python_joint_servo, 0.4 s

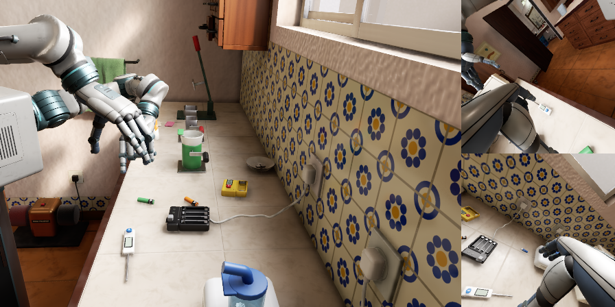R joints 142 20 60 80 99 71 -168, 590 0 271, 0 0 -100, 94 34 0, 93, tips 15 -10 122, 21 103 119, 4 105 123, -13 105 119, -28 101 98. L joints 128 82 66 121 -35 -68 -27, 450 172 135, 18 -14 -97, -22 96 -18, 65, tips 15 10 122, 16 -103 119, 7 -36 87, -9 -31 78, -19 -32 70. Torso joints 679. Camera 1059 -454 538, -42 82 -39, 88 48 5
right.servo_j([2.472, 0.353, 1.045, 1.388, 1.735, 1.246, -2.935])
right.gripper.move(0.093)
right.move_thumb(0.015, -0.010, 0.122)
right.move_index(0.021, 0.103, 0.119)
right.move_middle(0.004, 0.105, 0.123)
right.move_ring(-0.013, 0.105, 0.119)
right.move_little(-0.028, 0.101, 0.098)
left.servo_j([2.240, 1.430, 1.154, 2.116, -0.606, -1.183, -0.467])
left.gripper.move(0.065)
left.move_thumb(0.015, 0.010, 0.122)
left.move_index(0.016, -0.103, 0.119)
left.move_middle(0.007, -0.036, 0.087)
left.move_ring(-0.009, -0.031, 0.078)
left.move_little(-0.019, -0.032, 0.070)
torso.move(0.679)

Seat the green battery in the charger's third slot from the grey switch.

right.servo_j([2.472, 0.352, 1.045, 1.387, 1.735, 1.247, -2.936])
left.servo_j([2.261, 1.415, 1.141, 2.094, -0.672, -1.326, -0.367])
left.move_middle(0.006, -0.036, 0.088)
left.move_little(-0.018, -0.033, 0.071)
